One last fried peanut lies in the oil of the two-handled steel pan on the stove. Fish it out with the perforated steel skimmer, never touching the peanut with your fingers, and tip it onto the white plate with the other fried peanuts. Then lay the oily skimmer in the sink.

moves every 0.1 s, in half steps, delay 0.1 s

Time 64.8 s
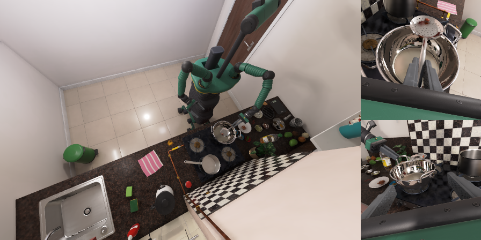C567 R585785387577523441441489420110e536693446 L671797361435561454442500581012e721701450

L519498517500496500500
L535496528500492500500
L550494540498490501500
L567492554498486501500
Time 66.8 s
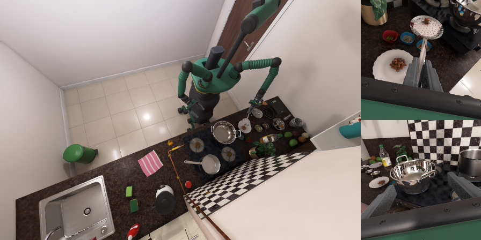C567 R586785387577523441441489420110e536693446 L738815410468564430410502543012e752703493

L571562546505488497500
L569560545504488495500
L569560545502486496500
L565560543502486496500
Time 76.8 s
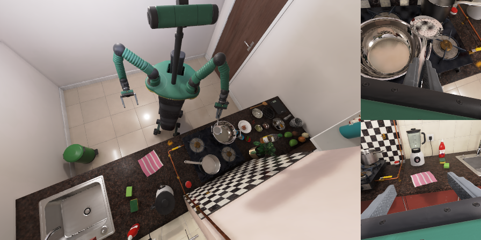C567 R410784397534523409408488463110e397693472 L622782372494572431400499508013e587668443

B540457459
B543455455
B545452453
B546450451
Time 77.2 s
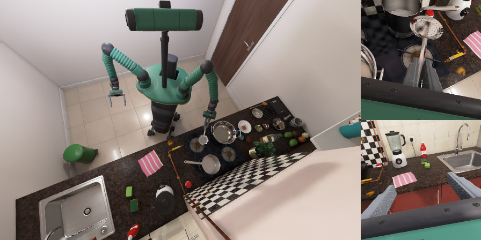C567 R380784396522523405404489475110e377693473 L587782346486572432402500520013e562668420

B547448450
B547448450
B546449451
B545451452
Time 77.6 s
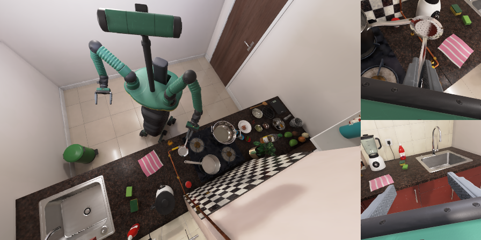C567 R350784399510523403401489487110e353693476 L549782322477572435405499533013e529668397

B543453455
B540456458
B537460461
B533464465
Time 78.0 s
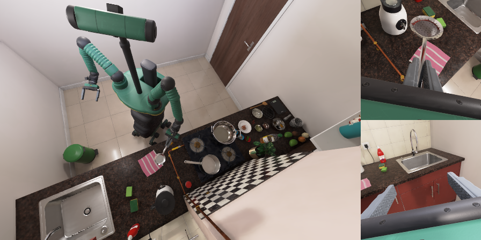C567 R313785408495523403401489503110e333693483 L497782301467572439412500547013e496668380

B529470470
B524475476
B518481481
B512487487
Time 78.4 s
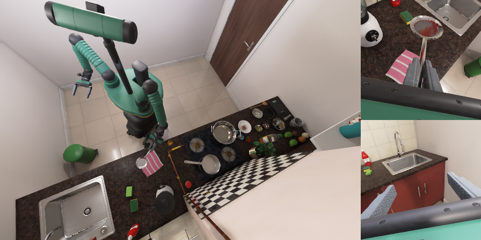C567 R292785417486523404401490512110e319692489 L465781293462572442416500555013e472668371

B506494494
B504499497
B509500495
B517500490
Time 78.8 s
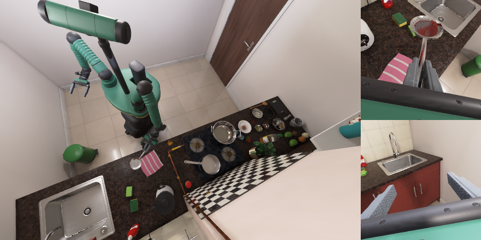C567 R287785420483523404402489515110e316692490 L457781291460572443418500557013e466668368

B526500484
B535500479
B543499475
B550499471
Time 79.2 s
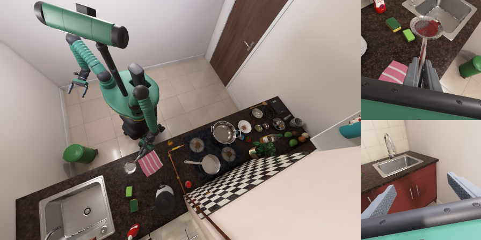C567 R281784417478523405403489519110e312693486 L446782281457572445421500561013e456668358

B556499467
B561499464
B565499462
B568498460
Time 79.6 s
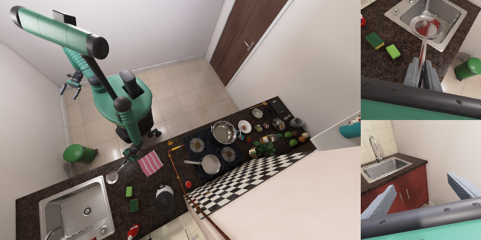C567 R267784412471523407404489527110e302693478 L419782263453572449426500567013e432668336

B569498458
B570498458
B569498459
B567498461
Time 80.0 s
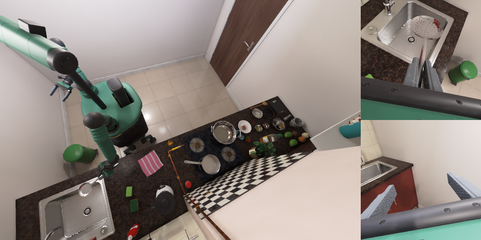C567 R243784407458523412409489540110e288693469 L373782238446572456436500577013e400668312

B563498463
B559499465
B554499468
B547499472
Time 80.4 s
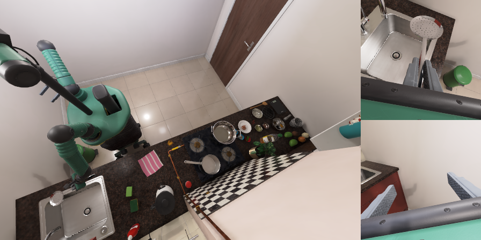C567 R222785406448523418414489551110e275693462 L332782223442572462445500584013e368668293

B540499476
B532500481
B524500486
B515500491
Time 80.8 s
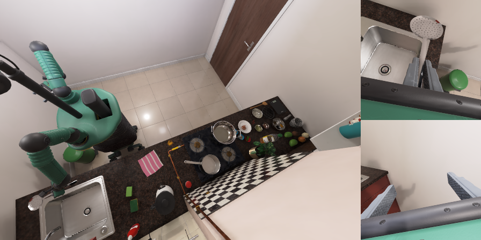C567 R209785406442523422418489557110e266693458 L304782215439572467452500588013e346668283

hold
hold
hold
hold
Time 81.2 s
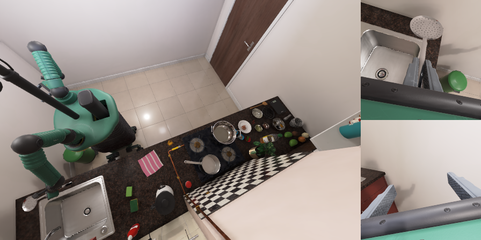C567 R206785407441523423419489558110e264693457 L299782214439572468453500588013e342668281

hold
hold
L501508495500498500500
L507520491500496500500
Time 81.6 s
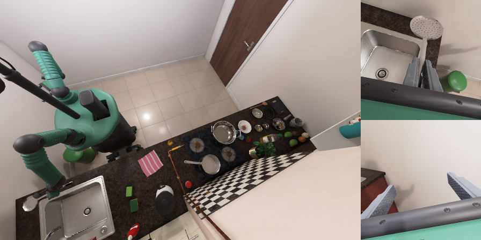C567 R207785407441523423419489558110e264693457 L299782215439572468453500588013e342668281

L511538484500492500500
L515558475500486500500
L517576466502484499500
L520586463501482497500
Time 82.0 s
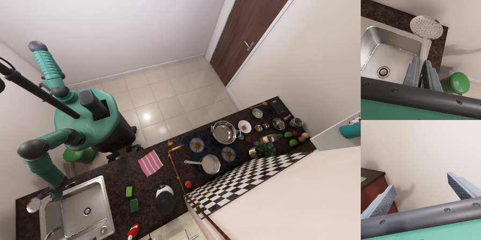C567 R207785407441523422419489558110e264693457 L301790211441572464448500585013e347673273

L519590461501480497500
L518590464502480496500
L518590464502480496500
L519590461501480497500
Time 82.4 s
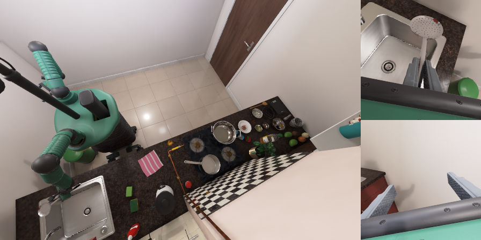C567 R207784407441523422419489558110e264693457 L304807204446573459439499579013e354687258

L518590459500480496500
L516590460500480496500
L515590459501480497500
L515588459501482497500e481580456
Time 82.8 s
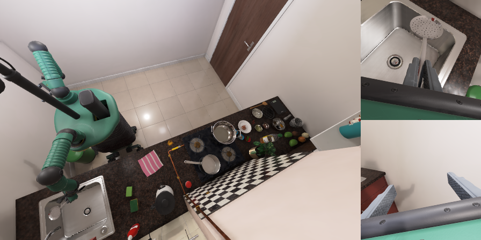C567 R207784407441523423419489558110e264693457 L307827196453575453428499570013e351703245

L512588458501482497500e479584461
L509590457501484497500e475586466
L502592457499488498500e475596470
L497594455499492498500e481598479
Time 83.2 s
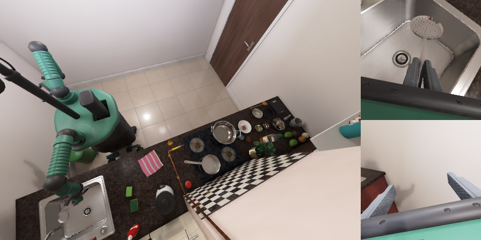C567 R207784407441523423419489558110e264693457 L310849186461577449419499559013e348721236

L492596456e485606486
L490596455e485610495
L487594454e489616504
L486594457e491618517
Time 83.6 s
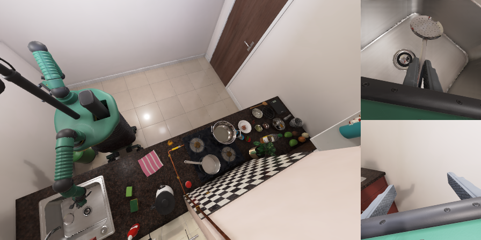C567 R207784407441523423419489558110e264692457 L309870176464577448417499556013e345743233

L489586465e492614526
L491576473e492608533
L495564480
L499556487
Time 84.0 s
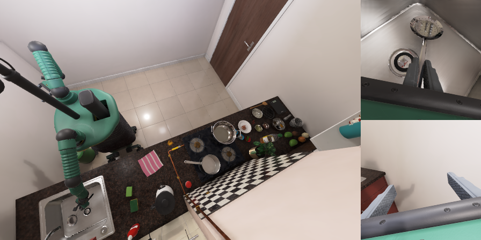C567 R207784407441523423419489558110e264693458 L306890169464577448417499556013e343768238

L502550492
L502546496
L504538495497498499500
L501530497
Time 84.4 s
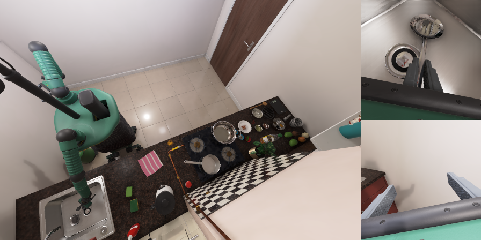C567 R207784407441523423419489558110e264693457 L306900167463577447417499556013e336784245

L502520499
L497510499e474546543
L496502500e486526527
Le493508509
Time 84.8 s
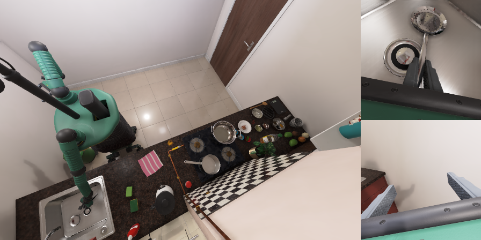C567 R207785407441523423419489558110e264693457 L306906167464576446417500556013e329796255

hold
hold
hold
hold
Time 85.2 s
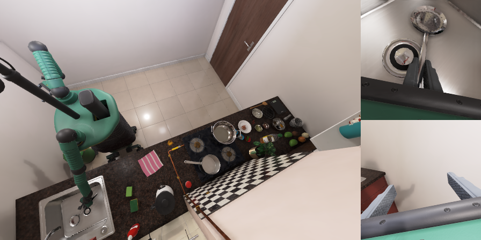C567 R207785407441523423419489558110e264693458 L305906166464576446417500555012e328797256

hold
L499498503
hold
hold
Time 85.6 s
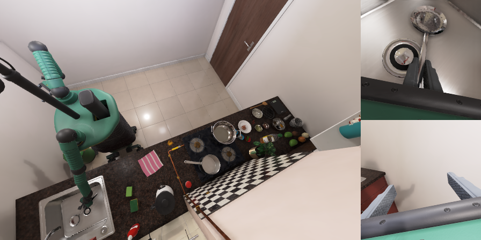C567 R207785407441523423419489558110e264693458 L305907167464576446417500555012e328797256

hold
L501498502502502499528
hold
hold
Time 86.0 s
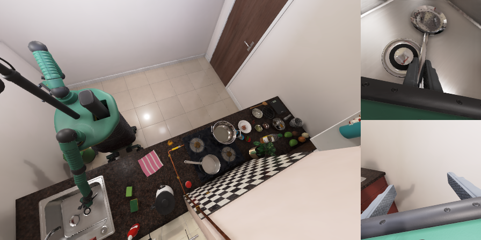C567 R207785407441523423419489558110e264693458 L305907167464577446417500556016e328797256

hold
hold
hold
L512498500500498500500e508488486
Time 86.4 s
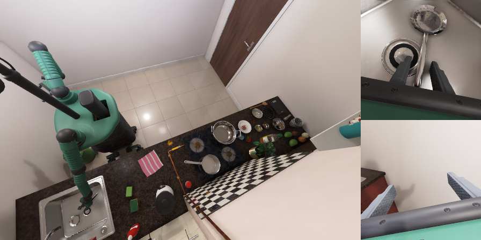C567 R207785407441523423419489558110e264693458 L305907167464577447417500556040e328796256

L513492502e525458460
L511478510e554430442
L505456516e585418447
L504438519e592418459
